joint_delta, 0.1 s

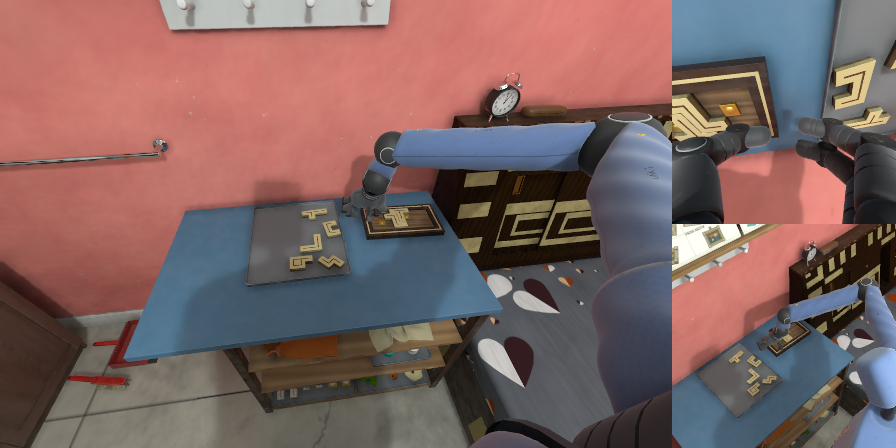R joints 89 48 -102 105 -62 -29 69, 864 -284 79, 48 -3 -88, 26 96 12, 29, tips 0 -26 159, 15 25 160, -15 25 160. Torso joints 691. Base. Camera 138 -25 733, 72 -16 -68, -22 -98 0

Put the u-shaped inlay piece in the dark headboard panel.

R476474535483488497733499t500500500i500500500m500500500 B500500500
